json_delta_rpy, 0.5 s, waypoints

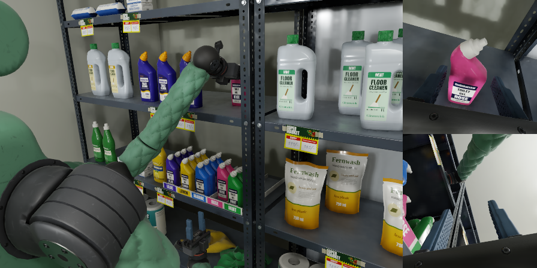R 705 -91 -2, 0 0 100, -97 26 0, 55. L 948 -179 469, 88 -19 -44, -21 -98 0, 69. Base. Camera -236 -583 642, 86 41 -29, 41 -91 -6

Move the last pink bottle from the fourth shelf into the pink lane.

{"right": {"position": {"x": -0.2, "y": -0.1, "z": 0.1}}, "left": {"position": {"x": 32.4, "y": -5.7, "z": -3.7}, "rotation": {"roll": 0.0, "pitch": -0.5, "yaw": 0.0}}, "base": {"forward": -0.1, "left": 0.1, "turn_left": 0.0}}
